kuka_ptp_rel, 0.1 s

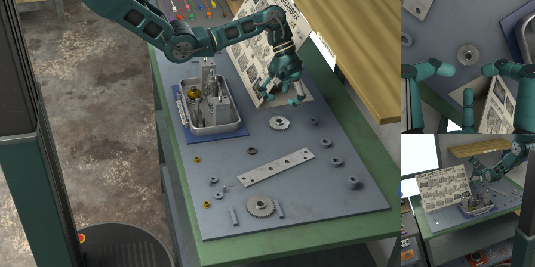R joints -7 38 64 -37 -86 -114, 608 3 972, -1 0 -100, -47 88 1, 45, tips 0 -31 137, 27 15 137, -27 15 136. Torso joints 800. Base. Camera 151 -1169 1941, 14 73 -66, 98 -19 -1

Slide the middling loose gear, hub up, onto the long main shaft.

PTP_REL {A1 0.00, A2 0.61, A3 -4.76, A4 -0.47, A5 3.06, A6 2.76}
GRIP(45.4)
